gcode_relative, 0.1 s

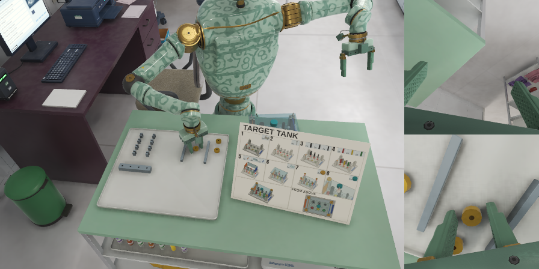R 424 -333 20, 1 1 -100, 24 -97 -1, 39. L 428 378 231, 38 0 -92, 0 100 0, 110. Base. Camera 1312 -477 1056, -67 13 -73, 28 96 -8

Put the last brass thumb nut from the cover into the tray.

T1 G91 G1 X0.0 Y0.0 Z0.0 A0.0 B0.0 C0.0 S43.0
